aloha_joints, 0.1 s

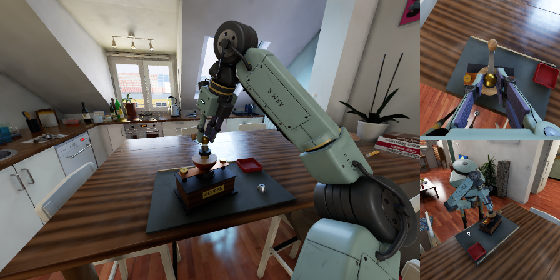R joints 39 114 -40 89 -70 109 20, 652 129 224, 32 35 -88, 75 -66 1, 26. Torso joints 600. Base. Head 13 19. Camera 247 21 353, 92 21 -33, 22 -97 0
[0.679, 1.993, -0.692, 1.549, -1.217, 1.910, 0.347, 0.22, 0.600, 0.000, 0.000, 0.000, 0.226, 0.331]

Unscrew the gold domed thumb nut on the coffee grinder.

[0.637, 1.962, -0.715, 1.389, -1.058, 1.940, -0.171, 0.15, 0.599, 0.000, 0.000, 0.000, 0.225, 0.331]
